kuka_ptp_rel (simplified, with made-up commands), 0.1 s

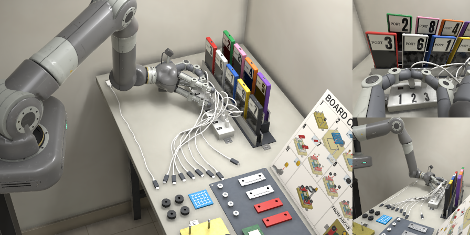R joints -46 70 16 96 74 -96 97, 593 486 74, 97 15 -17, 15 -99 2, 0, tips 0 -12 157, 30 126 156, 0 7 161, -30 126 156. Torso joints 844. Base. Camera 361 -1024 1251, 7 74 -67, 100 -9 1

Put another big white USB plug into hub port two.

PTP_REL {A1 -0.07, A2 0.16, A3 -0.08, A4 0.14, A5 0.07, A6 -0.23, A7 0.34}
